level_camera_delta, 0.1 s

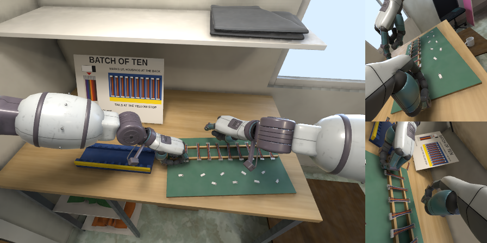R 168 534 439, 14 90 40, -74 -17 65, 0, tips 45 96 117, 41 136 150, 7 49 80. L -33 619 372, 6 100 2, -98 7 -19, 0, tips 24 -46 134, 28 -66 136, 9 -54 93. Base. Head 0 46. Camera 630, 0 72 70, 100 0 0

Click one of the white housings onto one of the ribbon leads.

R500500500t500500500i500500500m500500500 L500504501501499500500t500495499i500501499m500500500 B500500500
